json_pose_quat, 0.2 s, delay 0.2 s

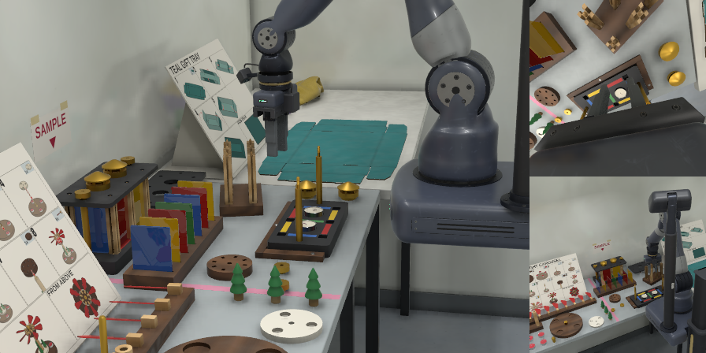R 413 -36 149, 0 0 -100, -22 -98 0, 34. Base. Camera 36 1616 620, 23 -93 -30, -97 -23 -3
{"arm": {"position": [0.413, -0.036, 0.149], "rotation": [0.001, -0.994, 0.111, 0.000], "gripper": 0.034}, "base": [0.000, 0.000, 0.000]}

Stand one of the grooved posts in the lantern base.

{"arm": {"position": [0.474, -0.063, 0.157], "rotation": [0.002, -0.992, -0.126, 0.002]}}
